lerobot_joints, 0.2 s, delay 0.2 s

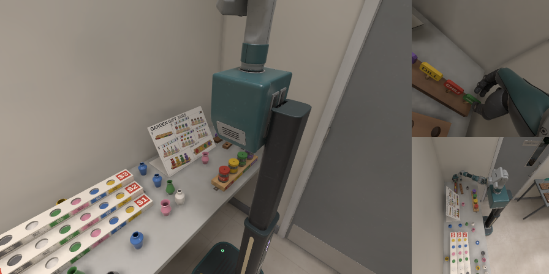R joints 5 40 23 60 56 -48 -45, 468 -600 83, 5 -13 -99, 100 -3 6, 17, tips 15 31 124, 24 63 125, 6 62 125, -10 40 66, -22 39 59. Torso joints 913. Base. Camera -241 550 780, 55 -65 -53, -76 -65 3
{"j1.pos": 4.7, "j2.pos": 40.3, "j3.pos": 22.6, "j4.pos": 60.5, "j5.pos": 55.8, "j6.pos": -48.4, "j7.pos": -45.1, "grip.pos": 18, "thumb_x.pos": 15.3, "thumb_y.pos": 30.8, "thumb_z.pos": 124.2, "index_x.pos": 23.7, "index_y.pos": 62.8, "index_z.pos": 125.3, "middle_x.pos": 6.4, "middle_y.pos": 62.5, "middle_z.pos": 125.3, "ring_x.pos": -9.9, "ring_y.pos": 39.8, "ring_z.pos": 65.8, "little_x.pos": -21.7, "little_y.pos": 39.1, "little_z.pos": 59.4, "t1.pos": 913.4, "forward.pos": 0.0, "left.pos": 0.0, "turn_left.pos": 0.0}

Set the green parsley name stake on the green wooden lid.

{"j1.pos": 6.0, "j2.pos": 39.5, "j3.pos": 21.9, "j4.pos": 56.8, "j5.pos": 57.0, "j6.pos": -46.4, "j7.pos": -48.5, "grip.pos": 18, "thumb_x.pos": 15.3, "thumb_y.pos": 30.6, "thumb_z.pos": 124.2, "index_x.pos": 23.5, "index_y.pos": 62.6, "index_z.pos": 125.8, "middle_x.pos": 6.4, "middle_y.pos": 62.6, "middle_z.pos": 125.3, "ring_x.pos": -9.9, "ring_y.pos": 39.9, "ring_z.pos": 66.4, "little_x.pos": -21.2, "little_y.pos": 39.2, "little_z.pos": 59.9, "t1.pos": 913.4, "forward.pos": 0.0, "left.pos": 0.0, "turn_left.pos": 0.0}
